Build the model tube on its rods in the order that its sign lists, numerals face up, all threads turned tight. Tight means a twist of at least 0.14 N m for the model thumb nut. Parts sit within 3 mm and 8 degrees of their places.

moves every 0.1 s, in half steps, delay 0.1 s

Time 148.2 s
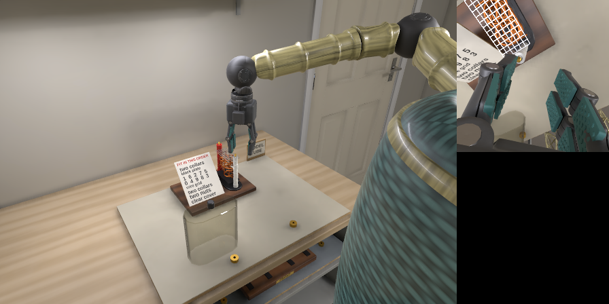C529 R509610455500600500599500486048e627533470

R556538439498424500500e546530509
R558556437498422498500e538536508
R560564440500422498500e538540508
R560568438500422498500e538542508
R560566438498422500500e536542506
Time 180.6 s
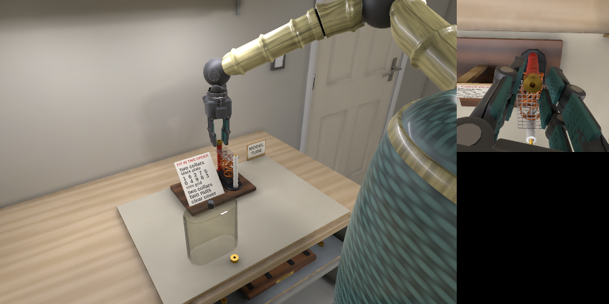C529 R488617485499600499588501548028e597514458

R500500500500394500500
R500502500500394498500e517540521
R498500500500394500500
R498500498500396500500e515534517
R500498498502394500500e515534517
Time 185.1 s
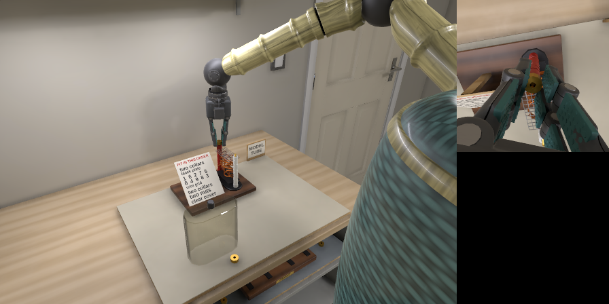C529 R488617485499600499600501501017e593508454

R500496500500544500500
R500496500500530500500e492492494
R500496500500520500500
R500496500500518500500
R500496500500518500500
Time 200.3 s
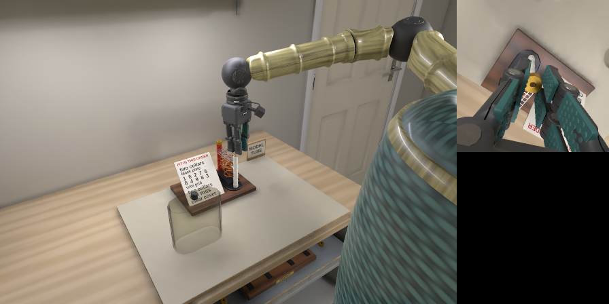C529 R503612462500600499439500421017e621536470

R494514506
R498514502
R498512500
R498508498
hold
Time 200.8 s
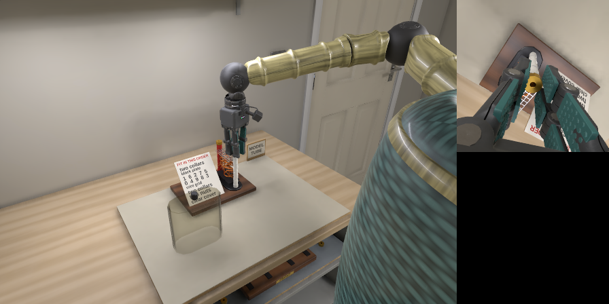C529 R502616463500600499439499421017e620538471

hold
R500500500500504500490
R500502500500512500500
R500502500500530500500
R500502500500550500500
R500502500500564500500
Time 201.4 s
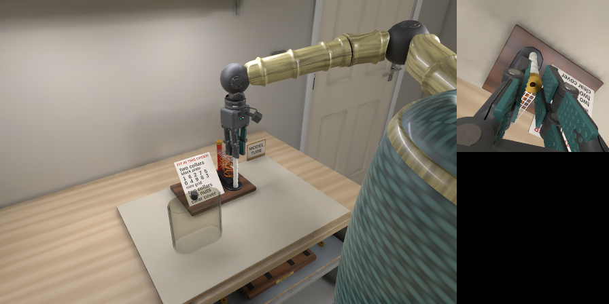C529 R502616463499600499427499432017e620536470

R500502500500568500500
R500502500500570500500
R500502500500568500500
R500502500500568500500
R500502500500568500500
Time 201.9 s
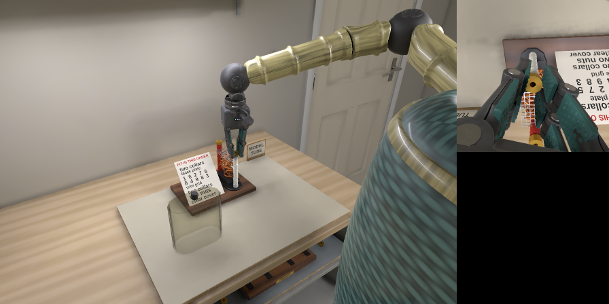C529 R502616463499600500401499490017e618528468

R500502500498568500500
R500502500498568500500
R500502500500568500500
R500502500500568500500
R500502500500568500500
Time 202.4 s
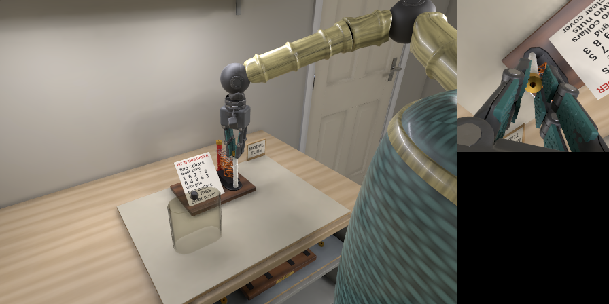C529 R502616463499600499415500552017e616520464

R500502500500570500500
R500502500500568500500
R500502500500568500500
R500502500500568498500
R500502500500568498500
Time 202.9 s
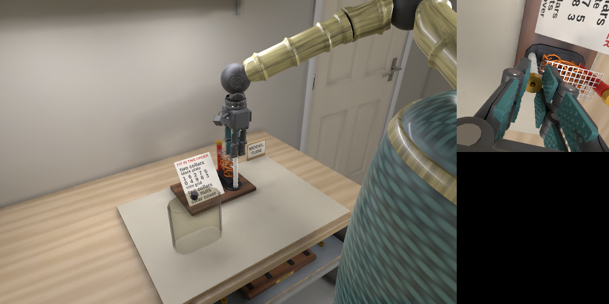C529 R502616463499600499464500593017e612510459

R500502500500568500500
R500502500500566500500
R500502500500568500500
R500502500498568500500
R500502500498568500500
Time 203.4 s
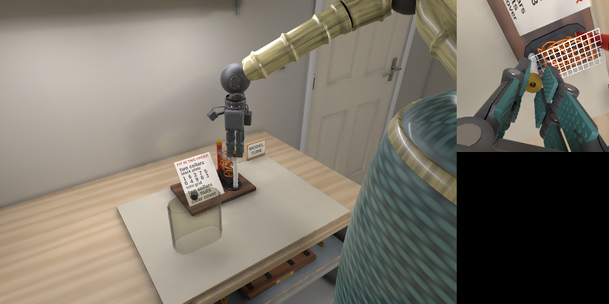C529 R502616463499600500521501598017e608502454

R500502500500568500500
R500500500500568498500
R500502500500568498500
R500502500500568500500
R500502500500568500500
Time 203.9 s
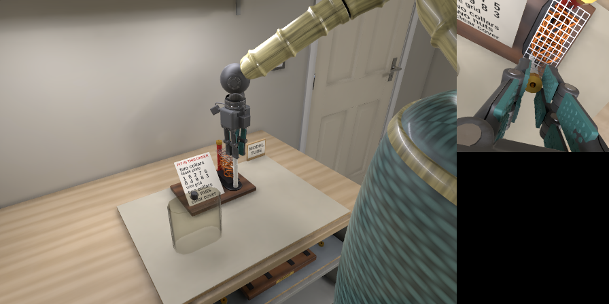C529 R502616463499600499580501560017e600491444

R500500500500568500500
R500502500500568498500
R500502500500568498500
R500502500500568500500
R500502500500568500500
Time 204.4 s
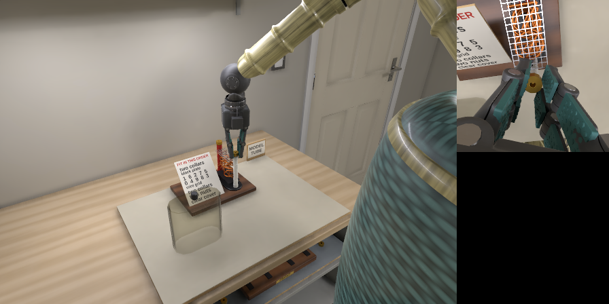C529 R502616463499600499600501499017e591483434

R500500500500566500500
R500502500500566498500
R500502500500568498500
R500500500500568500500
R500500500500568500500
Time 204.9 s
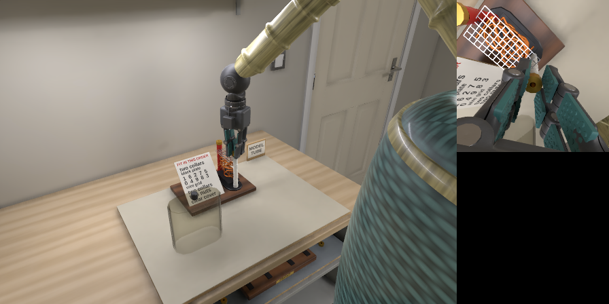C529 R502617463499600499579500439017e580477422

R500502500500568498500
R500502500500568498500
R500502500500560500500
R500502500500534500500
hold
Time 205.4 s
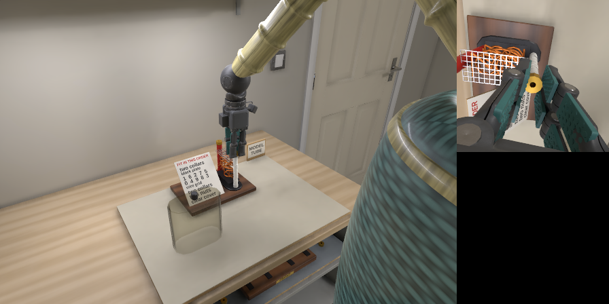C529 R502617463499600499531499405017e571475412

hold
R500502500500488498511e507502508
R500502500500474498500
R500500500500442500500
R500500500502410502500e553512553
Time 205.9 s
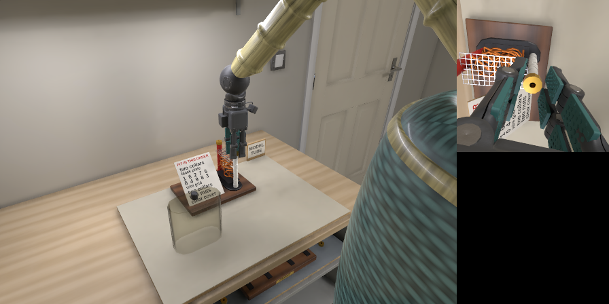C529 R502617463500600499543499410028e574475416

R500500500502394500500
R500500500500392500500e558524566
R500500500500394500500
R500500500500394500500e558534564
R500500500502394500500
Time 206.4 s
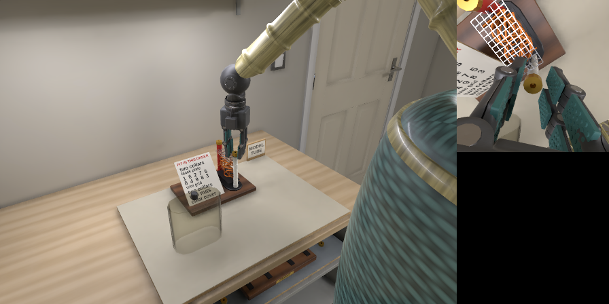C529 R502617463499600500599501487028e590482433

R500500500502394500500e553540557
R500502498500392500500
R500502500500394500500
R500500500500394500500e543548549
R498500498500392500500
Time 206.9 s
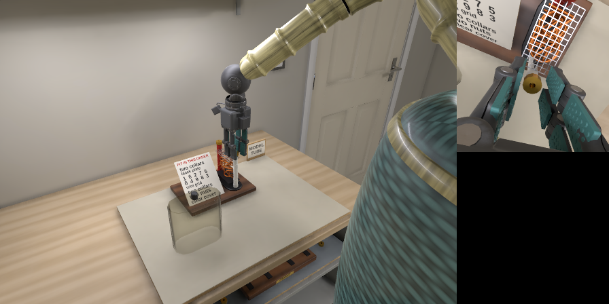C529 R502617463499600500563501578028e603494447

R500502498500392500500e537552544
R500500500502394500500
R500500500502394500500e530548536
R498500498500392500500
R500502500500392500500e524548530
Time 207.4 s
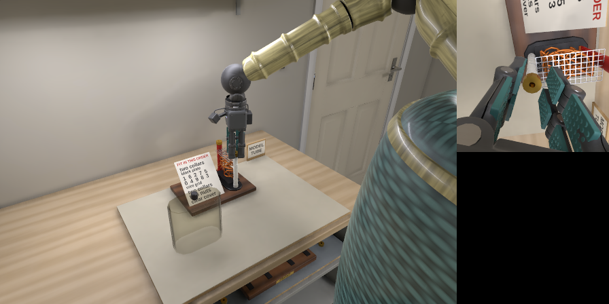C529 R502617463499600499466500594028e611507458

R500502500502394500500
R500502498502394500500e519542523
R498500498500392500500
R500500500500392500500e515544521
R500500500500394500500
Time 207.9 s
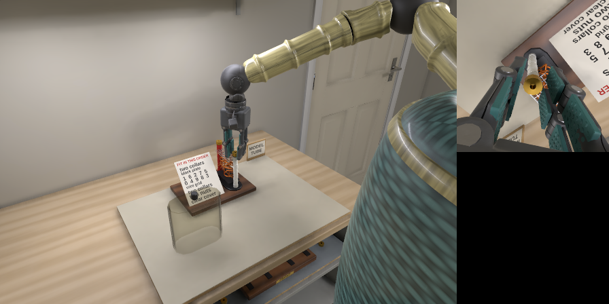C529 R502617463499600498402500520028e616519464

R500500498500394500500e511538517
R498500500502400500500
R498500500502436502500
R500500498500478500500
Re502506502
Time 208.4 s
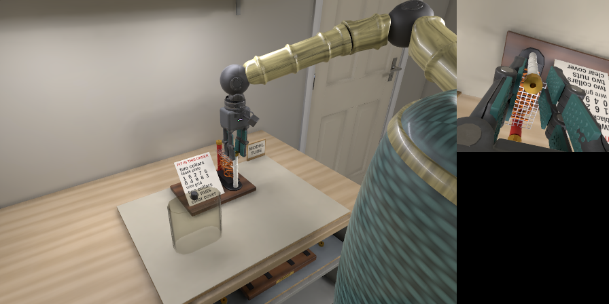C529 R502617463499600499417499445028e617525467

R500500500500500500500
hold
R500500500500502500472
R498500498500508500500
R498500498500520500500
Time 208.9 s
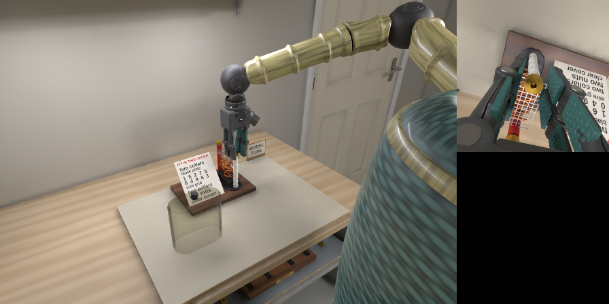C529 R502617463499600499416499446018e617525467

R500500500500550500500e496484494
R500500500500584500500
R500500500498600500500e491466485
R500498500498606500500e489468485
R500498500500606500500e487466483
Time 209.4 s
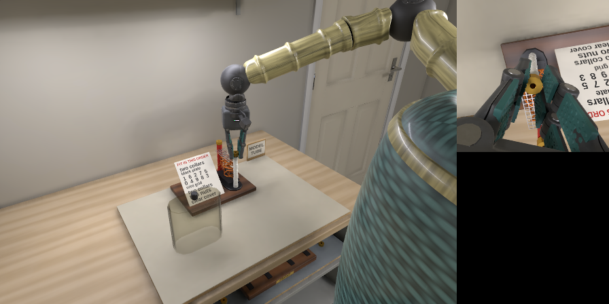C529 R502617463499600498400499509017e615518464

R500498500500608498500
R500498500500608498500e481458477
R500498500500608500500
R500498500500608500500e478454473
R500498500500608498500
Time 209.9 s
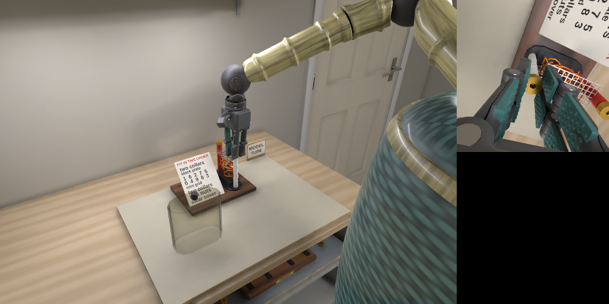C529 R502617463498600499456500590017e611507457

R500498500498606498500e472454468
R500498500498606498500
R500498500500608498500e466454462
R500496500500606498500
R500496500500606498500
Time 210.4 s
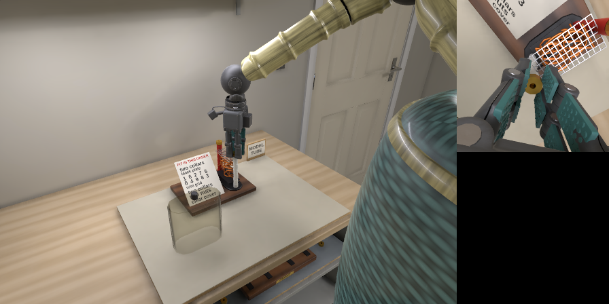C529 R502617463499600499553501585017e602494447

R500496500500606498500e457454451
R500496500500606500500
R500496500500606500500
R500496500500606498500e449460443
R500496500500608498500
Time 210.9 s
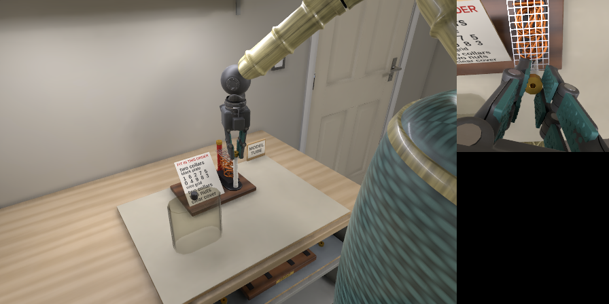C529 R502617463499600499600501500017e590483433

R500496500500608498500
R500494500500608498500e444472436
R500494500500606498500
R500494500500606498500
R500494500500602498500e442484436
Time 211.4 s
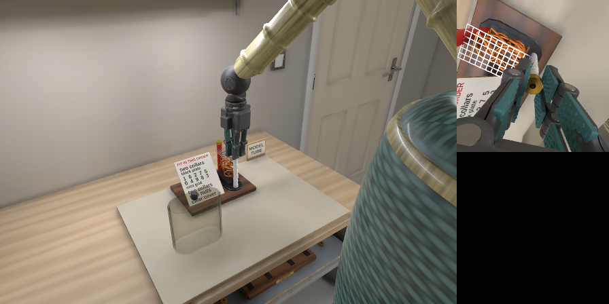C529 R502618463499600498552499415017e575476417

R500494500500596498500e451490447
R500494500500572498500e470494466
R500494500500532498500
hold
R500494500500500500500
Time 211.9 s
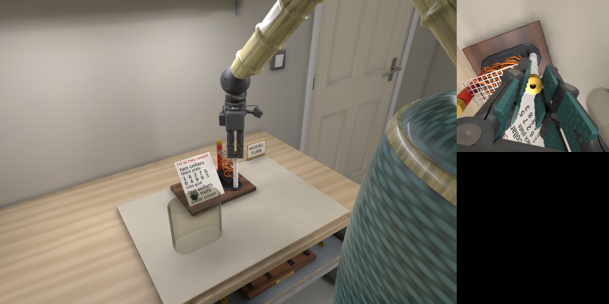C529 R502618463499600499493499400017e568475409

hold
R500500498
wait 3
R500496500500492500511
R500494500500476500500
R500494500500442500500
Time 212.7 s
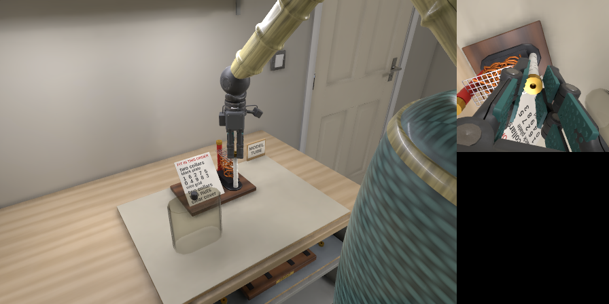C529 R502617463500600499501499400028e569475410

R500498498500410500500e551508553
R500502500500396500500
R500502502500396502500e558520564
R500500500500394502500e560524564
R500500498502394500500e558528562
